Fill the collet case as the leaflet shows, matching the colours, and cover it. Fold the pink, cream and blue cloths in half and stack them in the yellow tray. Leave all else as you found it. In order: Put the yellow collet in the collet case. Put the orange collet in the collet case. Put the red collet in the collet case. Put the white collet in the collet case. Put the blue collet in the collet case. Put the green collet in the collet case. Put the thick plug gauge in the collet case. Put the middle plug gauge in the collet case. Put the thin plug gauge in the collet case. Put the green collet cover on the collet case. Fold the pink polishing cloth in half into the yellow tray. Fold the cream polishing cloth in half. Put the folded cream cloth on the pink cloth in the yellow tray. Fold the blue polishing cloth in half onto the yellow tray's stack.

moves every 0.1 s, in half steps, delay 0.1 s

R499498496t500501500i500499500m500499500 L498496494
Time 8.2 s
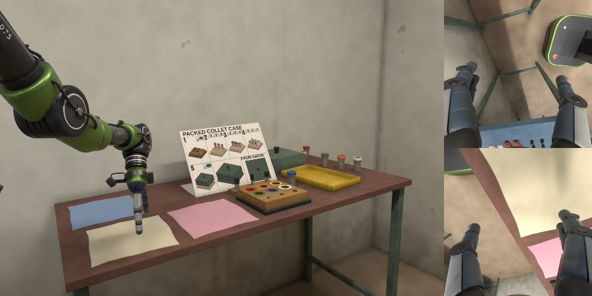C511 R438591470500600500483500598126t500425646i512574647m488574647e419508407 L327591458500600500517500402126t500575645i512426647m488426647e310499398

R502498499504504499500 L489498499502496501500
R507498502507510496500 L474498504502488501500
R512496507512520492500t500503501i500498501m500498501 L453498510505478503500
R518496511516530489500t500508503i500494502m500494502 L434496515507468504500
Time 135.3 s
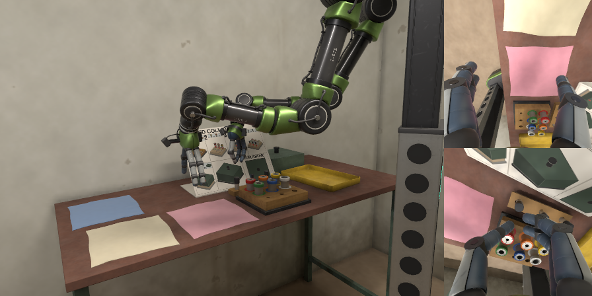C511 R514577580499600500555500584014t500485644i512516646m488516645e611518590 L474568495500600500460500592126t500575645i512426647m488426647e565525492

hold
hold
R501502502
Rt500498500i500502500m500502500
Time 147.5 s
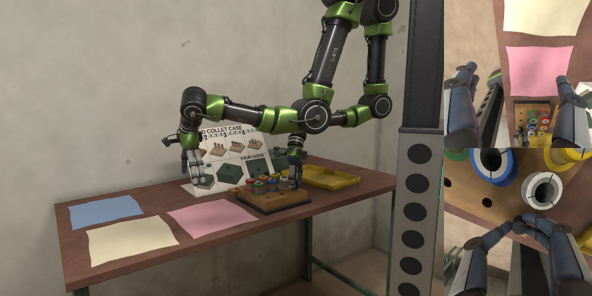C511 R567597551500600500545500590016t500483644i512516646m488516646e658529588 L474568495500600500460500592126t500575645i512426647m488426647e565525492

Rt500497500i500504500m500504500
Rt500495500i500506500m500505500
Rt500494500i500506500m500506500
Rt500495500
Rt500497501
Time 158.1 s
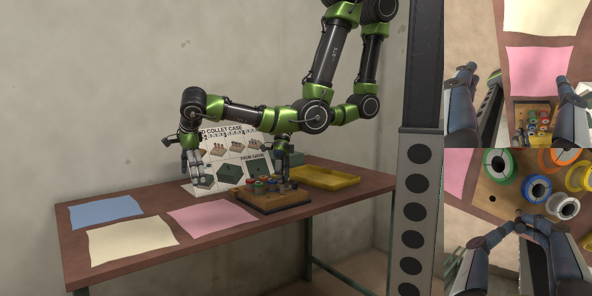C511 R553590543500600501544499590010t500487644i512514646m488514646e643528584 L474568495500600500460500592126t500575645i512426647m488426647e565525492

R502514499
R504514499
R502512501
R502512501
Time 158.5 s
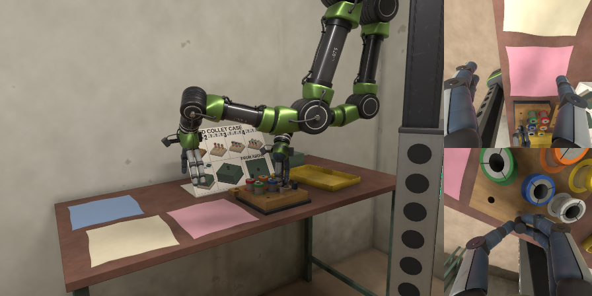C511 R553592543500600501545499590010t500487644i512514646m488514646e643528583 L474568495500600500460500592126t500575645i512426647m488426647e565525492

R502514501
R504514501
R504514501
R502512501
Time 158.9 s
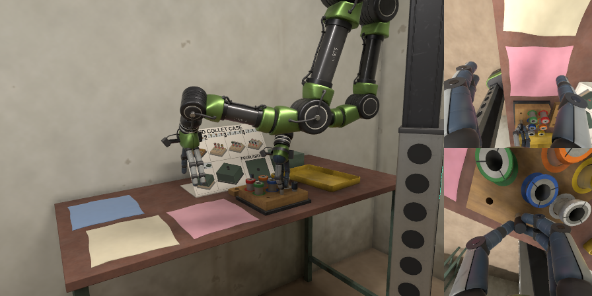C511 R553595543500600501544499590010t500487644i512514646m488514646e643528583 L474568495500600500460500592126t500575645i512426647m488426647e565525492

R502514499
R502512499
R502510499
R502506501
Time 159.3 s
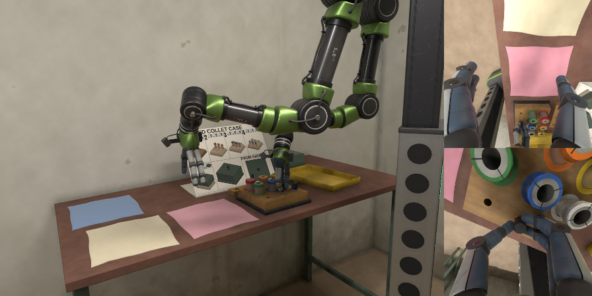C511 R553597543500600501545499590010t500487644i512514646m488514646e643528583 L474568495500600500460500592126t500575645i512426647m488426647e565525492

R502506501
hold
hold
R502498501
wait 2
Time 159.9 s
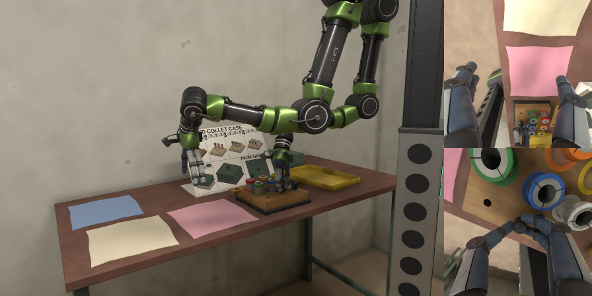C511 R553598543500600500545499590010t500487644i512514646m488513646e642528583 L474568495500600500460500592126t500575645i512426647m488426647e565525492

hold
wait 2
R504500501t500506498i500496499m500494498
Rt500501500i500499500m500499500
Rt500499500i500501500m500501500
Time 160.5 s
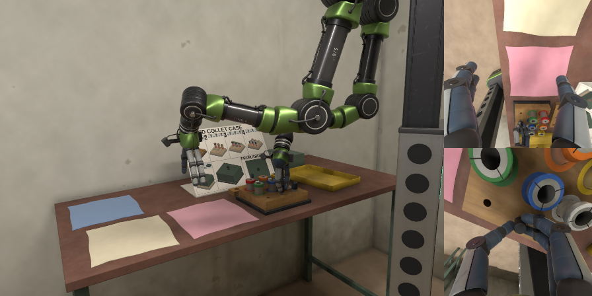C511 R553598543500600501545499590010t500487644i512514646m488514646e642528583 L474568495500600500460500592126t500575645i512426647m488426647e565525492

Rt500497500i500502500m500503500
Rt500497500i500504500m500504500
Rt500494500i500506500m500506500
Rt500494500m500506500
Rm500504500
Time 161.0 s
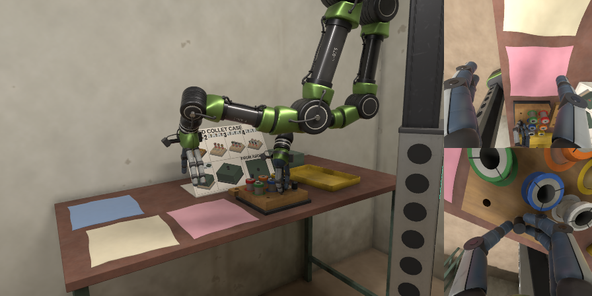C511 R553598543500600501545499590018t500482645i512518646m488518646e642528583 L474568495500600500460500592126t500575645i512426647m488426647e565525492

hold
Rt500498501
Rt500499501i500501501
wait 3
R502478499
R501458502
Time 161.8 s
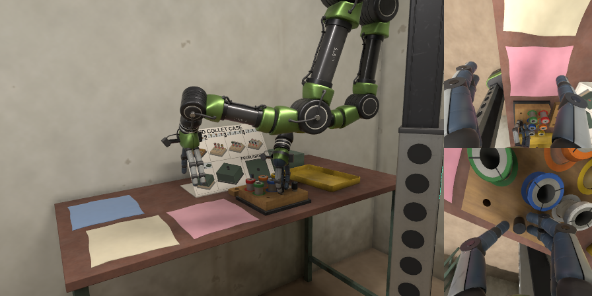C511 R553598543500600501545499590028t500477646i512522647m488522646e642528583 L474568495500600500460500592126t500575645i512426647m488426647e565525492

R496438516499500502500
R487430533498502501500
R476446559498504501500
R465468579500506500500
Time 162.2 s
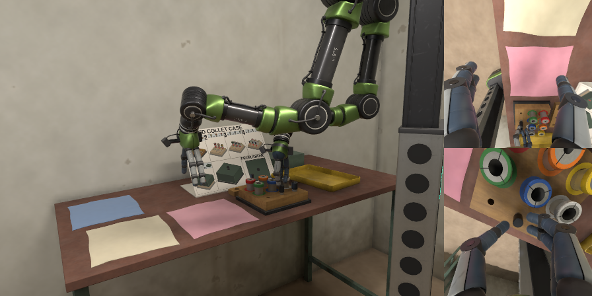C511 R552590545500600500545500589028t500477646i512522647m488522646e643528584 L474568495500600500460500592126t500575645i512426647m488426647e565525492

R457486594500506500500
R454496599500506500500
R452498600500508500500
R454498599m500501500
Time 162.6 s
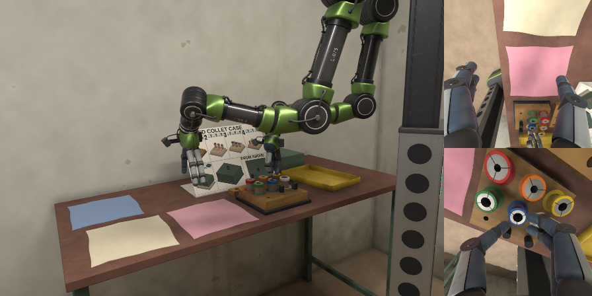C511 R545586558500600499548501588028t500477646i512522647m488522646e640528585 L474568495500600500460500592126t500575645i512426647m488426647e565525492

R455498601502508499500
R455498601502508501500
R453498601502508501500
R454502599
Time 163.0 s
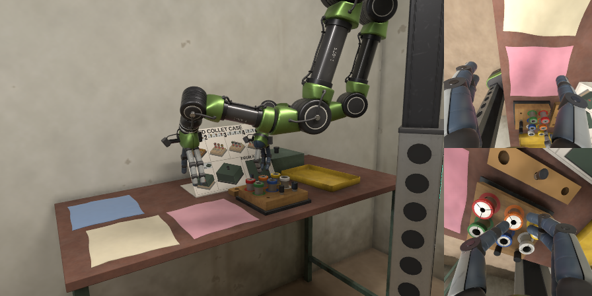C511 R537586575500600499551501586028t500477646i512522647m488522646e633527588 L474568495500600500460500592126t500575645i512426647m488426647e565525492

R461514587500506500500
R470530569
R483540542
R492542521
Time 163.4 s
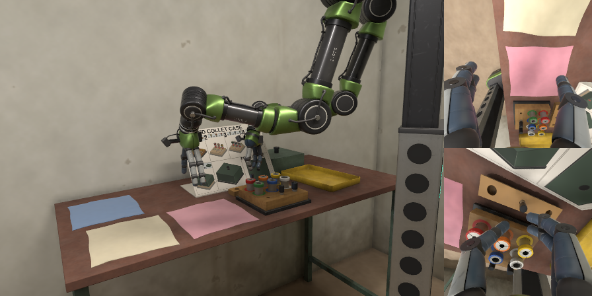C511 R530588589500600499554501584028t500477646i512522647m488522646e625524591 L474568495500600500460500592126t500575645i512426647m488426647e565525492

R500540506
R502536501
R504530501
R502524501
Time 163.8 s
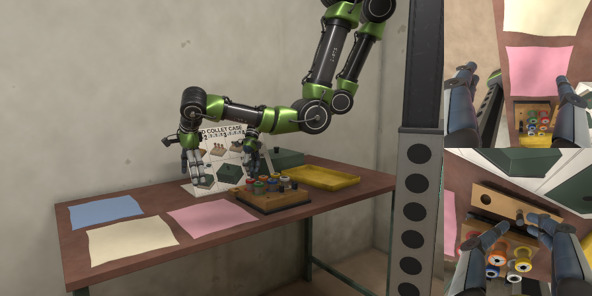C511 R529595592500600499554500584028t500477646i512522647m488522646e623523592 L474568495500600500460500592126t500575645i512426647m488426647e565525492

R502520501
R502514501
R502508499
hold
